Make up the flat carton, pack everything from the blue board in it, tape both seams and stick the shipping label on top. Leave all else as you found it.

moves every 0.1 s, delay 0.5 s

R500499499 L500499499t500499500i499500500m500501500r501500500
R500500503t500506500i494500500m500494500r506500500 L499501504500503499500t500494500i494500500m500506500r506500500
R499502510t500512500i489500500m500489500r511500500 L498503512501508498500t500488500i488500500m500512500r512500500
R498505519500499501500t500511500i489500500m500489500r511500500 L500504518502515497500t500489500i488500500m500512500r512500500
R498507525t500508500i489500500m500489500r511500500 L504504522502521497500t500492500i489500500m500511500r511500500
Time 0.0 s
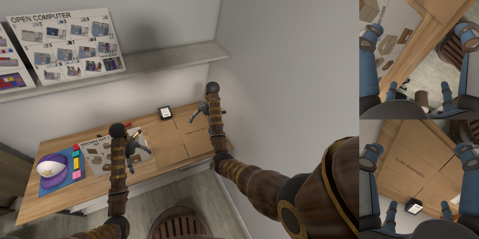C552 R550699409500600500401500483196t500390679i609500679m500609679r391500679e554660309 L426714347500600500599500517195t500610679i610500679m500390679r390500679e437675248

R500509531500499502500t500505500i489500500m500489500r511500500 L513501519503524496500t500495500i489500500m500511500r511500500
R501511535500499503500t500505500i489500500m500489500r511500500 L524495513504526495500t500495500i489500500m500511500r511500500
R511509525500498505500t500506500i489500500m500489500r511500500 L530491508505527495500t500494500i489500500m500511500r511500500
R526506505499496507500t500507500i489500500m500489500r511500500 L532490506506527495500t500492500i489500500m500511500r511500500
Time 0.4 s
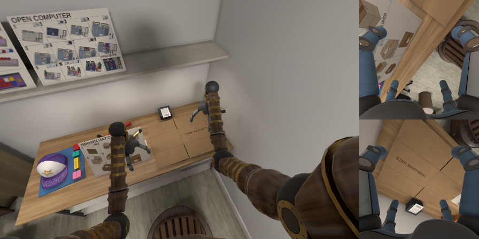C552 R550700413500600500401500483181t500400679i600500679m500600679r400500679e554659312 L425715351502600501600498508181t500600679i600500679m500400679r400500679e437675251

R534503487499495508500t500508500i490500500m500489500r511500500 L532490506506527496500t500492500i490500500m500510500r510500500
R535500474499495508500t500508500i496500500m500496500r504500500 L532491506506527496500t500491500i495500500m500505500r505500500
R533498470499496507500t500509500i496500500m500496500r504500500 L532491507507527496500t500491500i497500500m500503500r503500500
R531498470498497507500t500505500i500500499m500500499r500500499 L530491508507526496500t500502500
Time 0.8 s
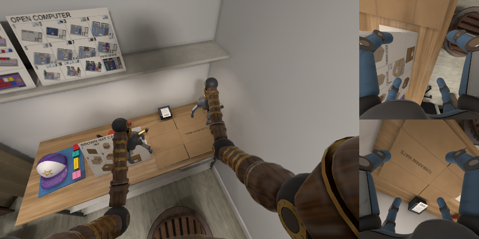C552 R551705426496600497402496481160t500408679i587500679m500587679r413500679e555651322 L434714358509600503595492469159t500592679i586500679m500414679r414500679e436674256

R527499472498497506500t500504500i488500499m500487499r513500499 L528492508507525496500t500496500i486500499m500514499r514500499
R523499476498497505500t500500499i499500500m500499500r501500500 L527493507507523496500t500499500i499500500m500501500r501500500
R518498481499497504500t500501499i498500500m500499500r501500500 L522494505507519497500t500495500
R514498485499498503500t500503500i504500500m500505500r495500500 L516495503505514498500t500497499
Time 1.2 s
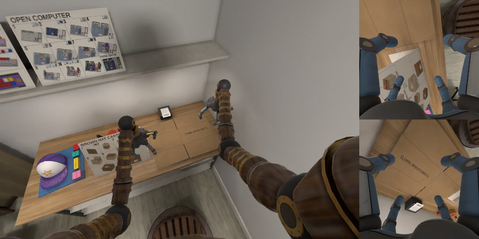C552 R564706420485599495405484474139t500418679i577500679m500577679r423500679e561652322 L448710362517598506573491432138t500581679i576500679m500424679r424500679e437673257

R508499490499499502500t500503500 L510496501503508498500t500497500
R502499495 L503498500502503499500t500499500
hold
hold
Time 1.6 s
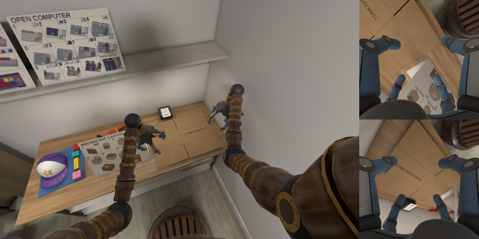C552 R575706409476597492408475470129t500423679i572500679m500571679r429500679e567657314 L461707365525597508543497410129t500578679i571500679m500429679r430500679e438673260

hold
hold
L499499498
L499498497
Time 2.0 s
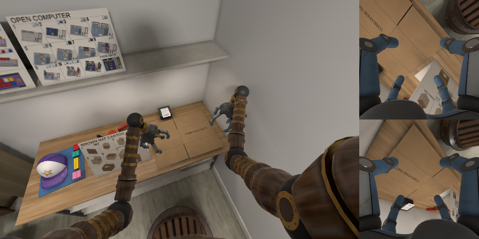C552 R578706405474596492409472469129t500425679i574500679m500574679r426500679e569658312 L465706366527596510532500405130t500575679i574500679m500426679r426500679e438672261

hold
hold
hold
hold
Le504499503
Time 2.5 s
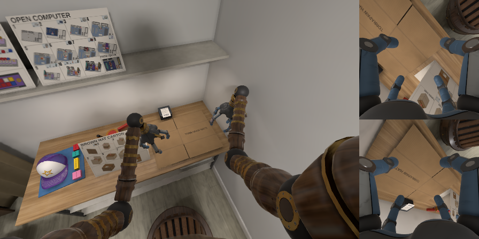C552 R578706405474596491409473469129t500426679i574500679m500574679r426500679e569658312 L465706366527596510533500405130t500575679i574500679m500426679r426500679e438672261

hold
Le508499503
hold
Le509499503
L498500499500500500500
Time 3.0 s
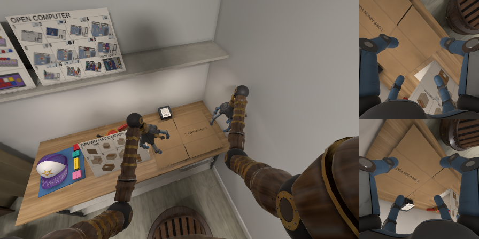C552 R578706405474596491409473469129t500426679i574500679m500574679r426500679e569658312 L465706366527596510533500406130t500575679i574500679m500426679r426500679e438673260

Le509499503
hold
Le510499503
hold
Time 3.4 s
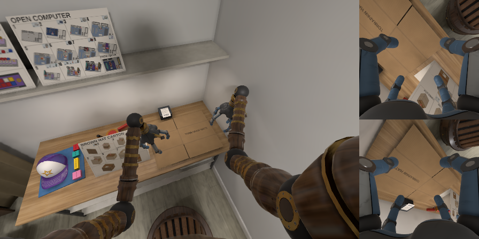C552 R578706405474596491409473469129t500426679i574500679m500574679r426500679e569658312 L465706366527596510533500406130t500575679i574500679m500426679r426500679e441673260

Le511498503
L499499498
Le511498503
Le513498504
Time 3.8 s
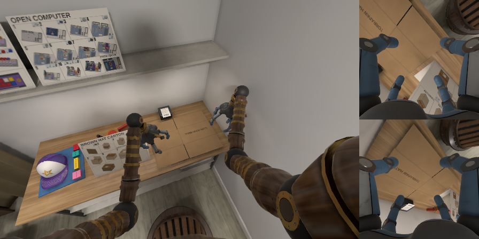C552 R578706405474596491409473469129t500426679i574500679m500574679r426500679e569658312 L464706366527596510533500405130t500575679i574500679m500426679r426500679e444672260

Le513498504
Le512498504
Le513497504
Le514496504
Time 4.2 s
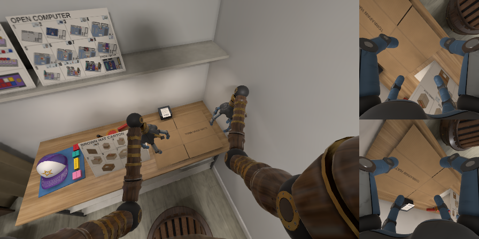C552 R578706405474596491409473469129t500426679i574500679m500574679r426500679e569658312 L464706366527596510533500405130t500575679i574500679m500426679r426500679e448672260

Le515496505
Le516496505
Le517496505
Le518495505
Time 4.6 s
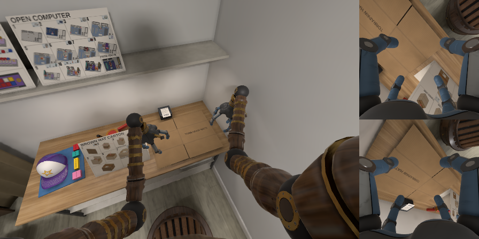C552 R578706405474596491409473469129t500426679i574500679m500574679r426500679e569658312 L465706366528596510533500405130t500575679i574500679m500426679r426500679e453672260

Le519494506
Le520493506
L500499499e522492507
Le523491507
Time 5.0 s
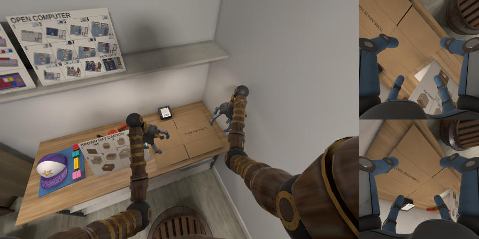C552 R578706405474596491409473469129t500426679i574500679m500574679r426500679e569658312 L464706366528596510533500405130t500575679i574500679m500426679r426500679e458671260

Le524490508
Le525489509
Le525488509
Le525487510
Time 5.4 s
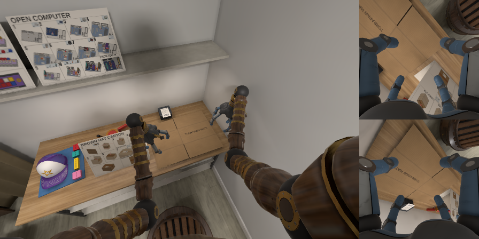C552 R578706405474596491409473469129t500426679i574500679m500574679r426500679e569658312 L464706366528596510533500405130t500575679i574500679m500426679r426500679e466669261

Le525486510
Le525484511
Le525483512
Le525482512
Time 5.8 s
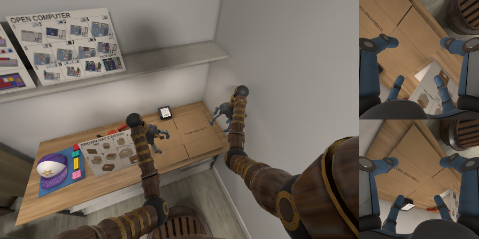C552 R578706405474596491409473469129t500426679i574500679m500574679r426500679e569658312 L464706366528596510533500405130t500575679i574500679m500426679r426500679e476665263

Le524481513
Le516485510
hold
hold
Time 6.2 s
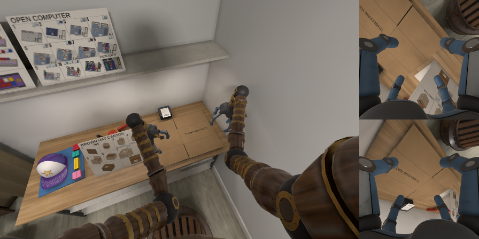C552 R578706405474596491409473469129t500426679i574500679m500574679r426500679e569658312 L464706366528596510533500405130t500575679i574500679m500426679r426500679e487660266

hold
R499498499
R499497500
R499496503501499500500
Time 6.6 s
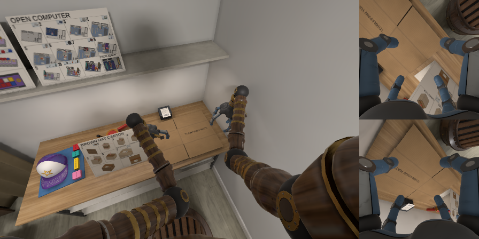C552 R578706405474596491409473469129t500426679i574500679m500574679r426500679e568658312 L464706366528596510533500405130t500575679i574500679m500426679r426500679e496653269

R497494506502499500500e504496506
R495491508503499500500e506496506
R495489510503499500500e506494507
R494486513504499500500e507493509
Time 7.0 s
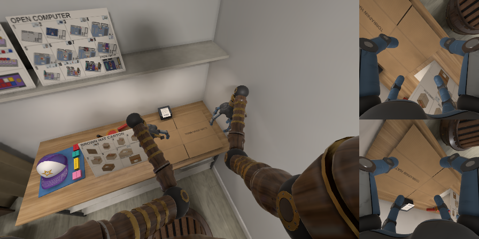C552 R578706406474596491409473469129t500426679i574500679m500574679r426500679e569658312 L464706366527596510533500406130t500575679i574500679m500426679r426500679e497652269

R493484515505499500500e509492509
R491483517505499501500e509492509
R491482517505499501500e510491510
R490481517506498500500e512491510
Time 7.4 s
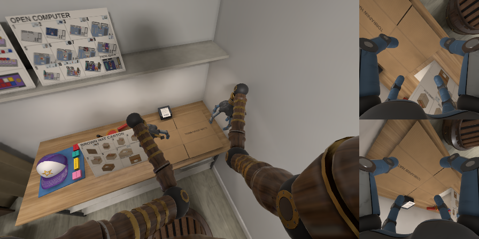C552 R577703409474596494410474466129t500426679i574500679m500574679r426500679e570657314 L464706366527596510533500405130t500575679i574500679m500426679r426500679e496652269

R490480518506498500500e514490510
R489480517506498501500e515489510
R489480516506498501500e516488510
R489482514505498500500e517487509
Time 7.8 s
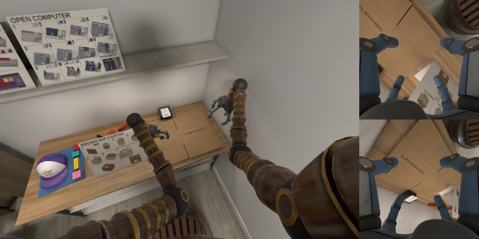C552 R574696417474597500410476463129t500426679i574500679m500574679r426500679e573654317 L464706366527596510533500406130t500575679i574500679m500426679r426500679e496652269

R489483512505497501500e519487509
R490486510504497501500e520487508
R491488507503498501500e520487507
R492490505502499501500e521486506
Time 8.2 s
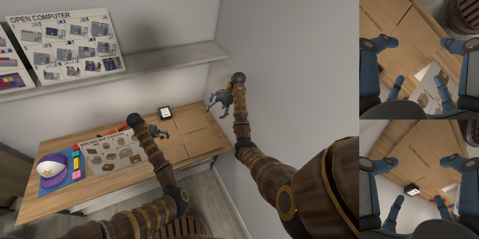C552 R570688426474596507411479458129t500426679i574500679m500574679r426500679e579650320 L464706366527596510533500406130t500575679i574500679m500426679r426500679e496653269

R493494502501499501500e522486504
R495498499501498501500e523486503
R497501496500499501500e523486502
R499504493499500501500e523486501
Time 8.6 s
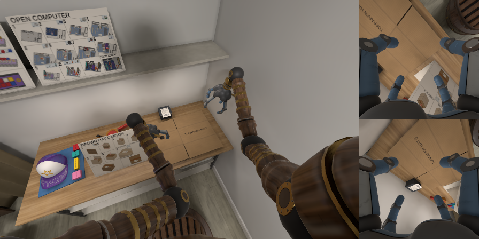C552 R565682432474596512413482454129t500426679i574500679m500574679r426500679e587645323 L464706366527596510533500406130t500575679i574500679m500426679r426500679e496652269

R501507490498500500500e523486500
R503510488497500500500e522486500
R505512486496501501500e521487499
R507514484495501501500e520487498
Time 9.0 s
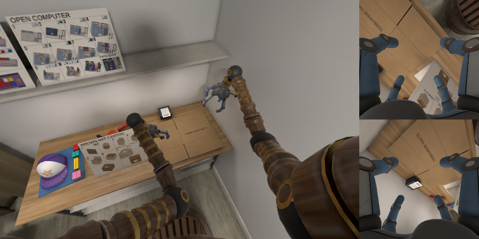C552 R563680433474596512414483452129t500426679i574500679m500574679r426500679e597640324 L464706366527596510533500405130t500575679i574500679m500426679r426500679e496653269

R509516482495502500500e520488497
R511516481495502500500e519488496
R511516480494502500500e517488496
R511516480494503500500e515489497
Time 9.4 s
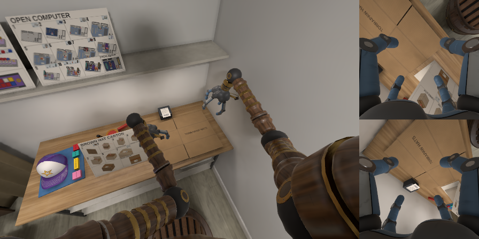C552 R564685429474596509414481453129t500426679i574500679m500574679r426500679e607635323 L464706366527596510533500405130t500575679i574500679m500426679r426500679e496653269

R512516480495503500500e514491496
R512514482495503500500e513491496
R511513482495503500500e510492497
R510512483496502500500e508493498
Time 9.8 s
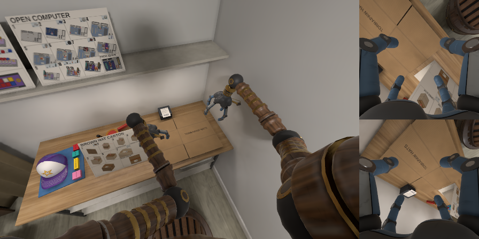C552 R568693421474597502413478457129t500426679i574500679m500574679r426500679e617630320 L464706366527596510533500405130t500575679i574500679m500426679r426500679e496653269

R509510485496502500500e507494498
R507508487497502500500e505495500
R509504491498502500500e504495500
R508502494e502496502
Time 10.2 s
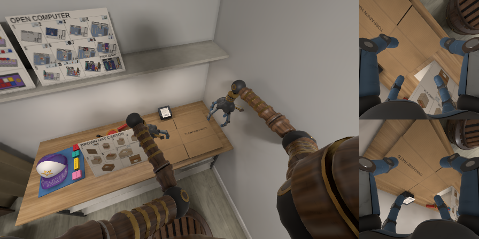C552 R573700413474597496410475463129t500426679i574500679m500574679r426500679e624627316 L464706366527596510533500405130t500575679i574500679m500426679r426500679e496652269

R506501496499501500500
hold
R506498499500500500500 L503499498
hold
